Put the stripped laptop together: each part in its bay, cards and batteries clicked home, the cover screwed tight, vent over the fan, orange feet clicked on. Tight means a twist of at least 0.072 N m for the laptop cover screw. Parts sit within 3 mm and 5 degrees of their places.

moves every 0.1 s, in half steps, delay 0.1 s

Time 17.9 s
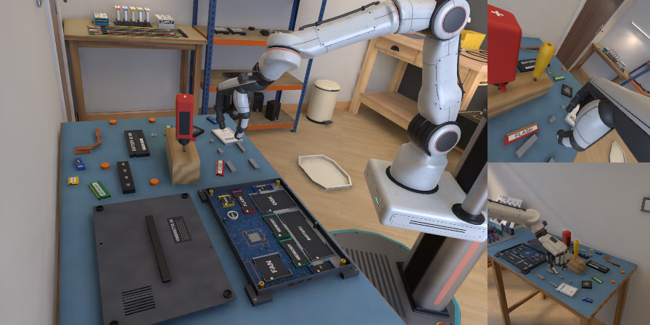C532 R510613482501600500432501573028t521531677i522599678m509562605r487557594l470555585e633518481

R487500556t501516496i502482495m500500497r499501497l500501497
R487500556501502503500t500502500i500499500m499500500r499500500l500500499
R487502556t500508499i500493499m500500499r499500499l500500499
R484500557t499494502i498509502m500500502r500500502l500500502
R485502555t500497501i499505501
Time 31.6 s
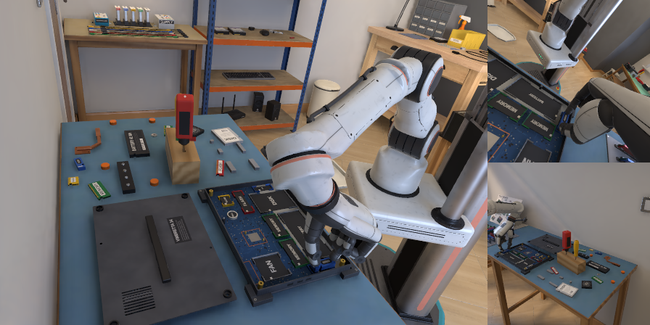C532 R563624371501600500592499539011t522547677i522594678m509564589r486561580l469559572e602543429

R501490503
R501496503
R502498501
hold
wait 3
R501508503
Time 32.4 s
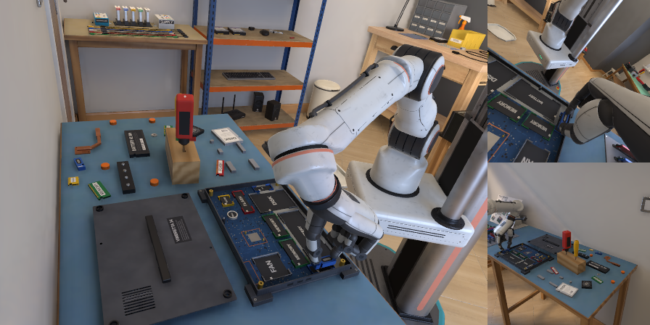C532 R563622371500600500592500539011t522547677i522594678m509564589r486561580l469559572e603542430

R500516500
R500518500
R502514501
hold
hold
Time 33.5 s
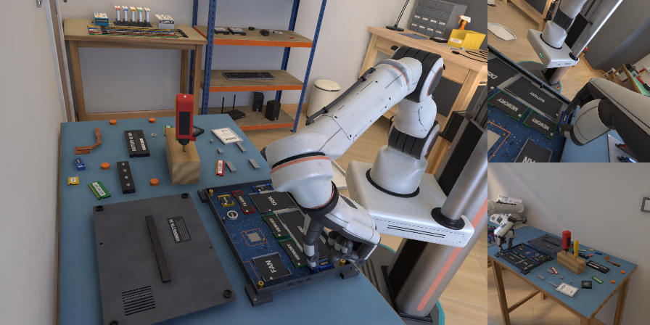C532 R563625371501600500592500539011t521544676i522593678m509561597r486558587l470556578e602543429

R501480503t500496500i500502500l501498504
R501474503t500499500m500501502l500500502
R502472501i500499500l500500501
R502478501
hold
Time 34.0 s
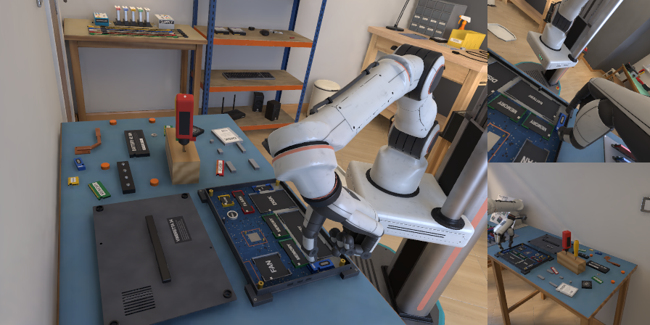C532 R563620371500600500592500539021t521537676i522597678m509561605r486557593l470555584e603542430

R501496503
hold
hold
R485498524499492502500t500502500i500496499
R470498550497480501500t500508500i500490500
R455496571498460499500t500511500i501487500
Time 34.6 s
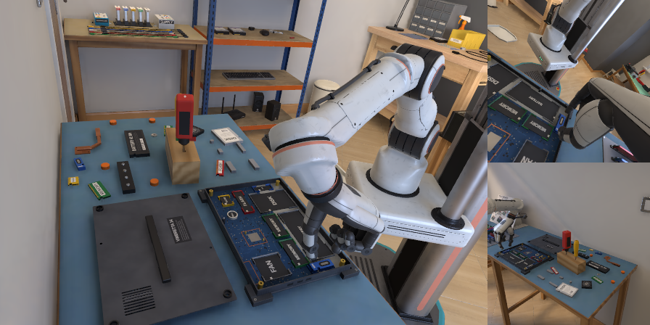C532 R562619373500600500591500541020t521537676i522596678m509561605r486557594l470555585e603541431

R449498582499444497500t500511500i501488500
R448498584499436497500t500509500i501494500
R450498580500434500500t500503500i500497500
R452498576502430501500
R454496573503430499500t500503499i500494498m500500499r500500499l500500499
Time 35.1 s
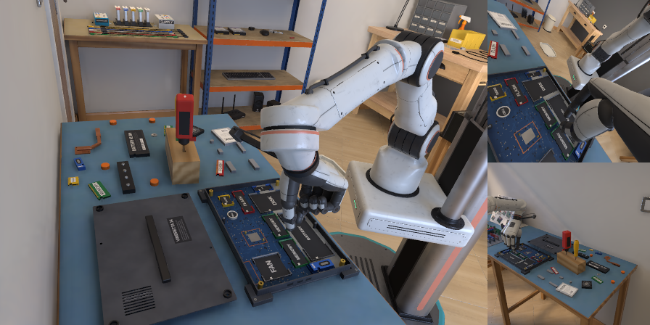C532 R549618393503600496560501580000t522551677i523582679m509562606r486557594l470555585e604536437

R455496569503430499500t500501500i500499500m500501500r500500501l501500500
R456498568503430499500t500503499i501496499m500500499r500500499
R457498566503430499500t500506498i501494498m500500496r500500497l500501497
R458496564502432501500t500500501i500502500m500500501r500500501l500500501
R460496565502432501500t500498501i499504501m500500501r500500501l500500501
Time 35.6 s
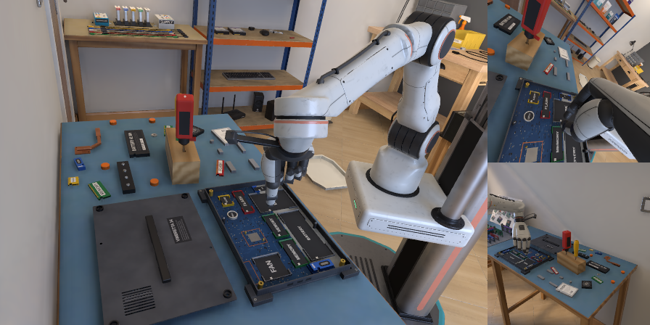C532 R536618412507600499500501600000t522554675i523577677m509562604r486557593l470556584e611526446

R460496565502430501500
R458496564502430501500t500499500
R458496564502432501500
R455496569504430502500
R457496570504432502500
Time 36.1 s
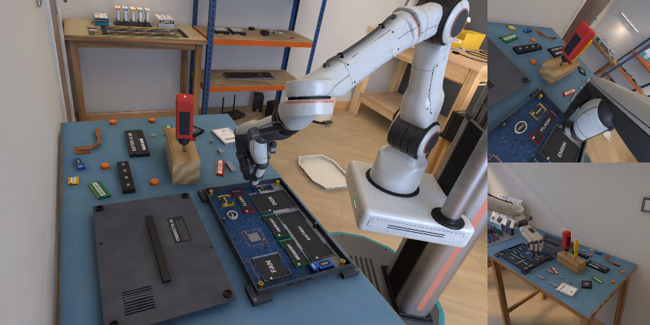C532 R525618429508600504440501580000t521552676i523581678m509562605r486557594l470555585e622517461

R454496576502432501500
R451496578501434503500
R450500580503438504500
R454506576503444504500
R465518559500462504500
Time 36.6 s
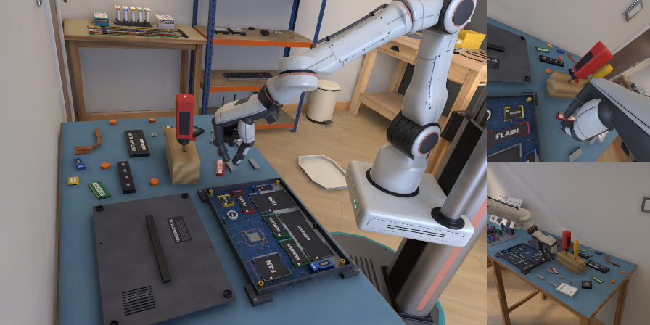C532 R512618449505599511404502530000t521552676i523581678m509562605r486557594l470555585e630513473

R475524539500480504500
R488518519500492504500
hold
R501498503499500502500
R502496501
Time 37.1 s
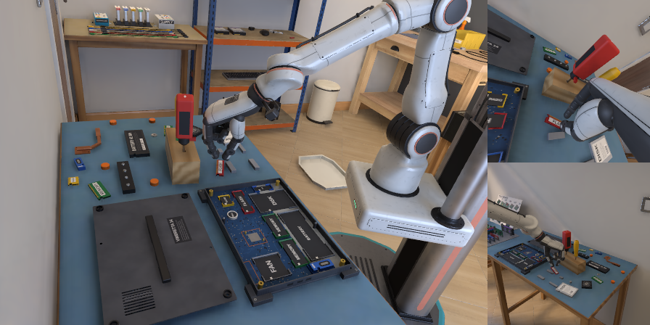C532 R506622458501599512401500510000t521552676i523581678m509562605r486557594l470555585e629513476

R502498501
R502500501
R502516501
R503530499
R503532499
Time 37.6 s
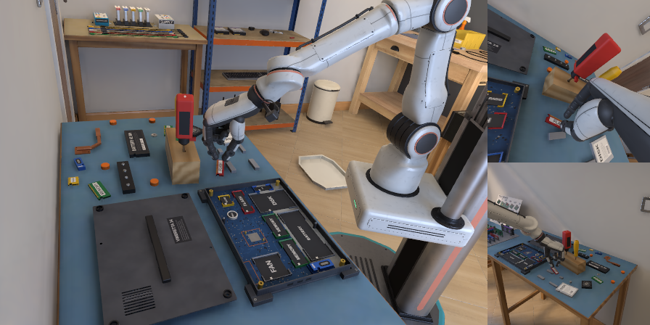C532 R506625458501599512401500510000t521552676i523581678m509562605r486557594l470555585e628513476

R502526501
R502520501
R502514501
hold
R504508502i500501500
